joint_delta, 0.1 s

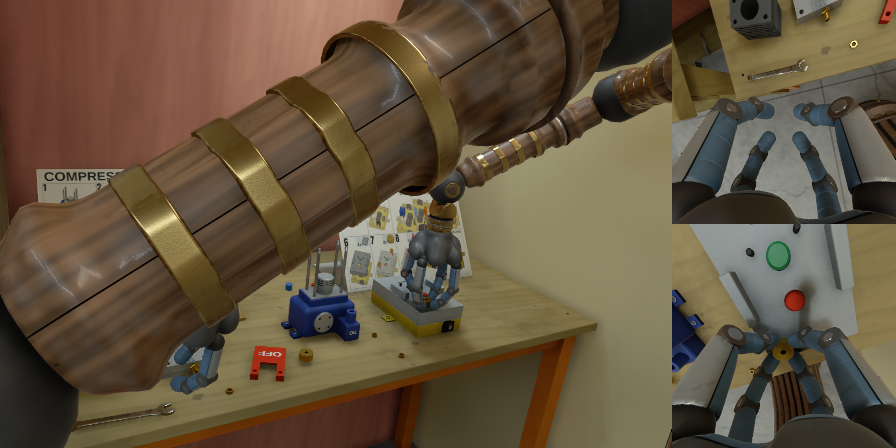R joints 57 84 -127 106 71 -57 -133, 574 -332 87, 0 0 -100, -99 -17 0, 23, tips 0 -23 177, 21 -1 178, 1 20 178, -22 0 178. L joints 87 63 -119 132 -152 79 -19, 531 347 164, 40 9 -91, 27 -96 2, 43, tips 0 31 178, 31 0 179, 0 -31 179, -31 0 179. Torso joints 618. Camera -85 634 601, 69 -66 -29, -66 -74 11

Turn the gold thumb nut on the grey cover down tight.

R519474525499486467734485t500510495i483501491m499484491r516499491 Lt500500500i500500500m500500500r500500500
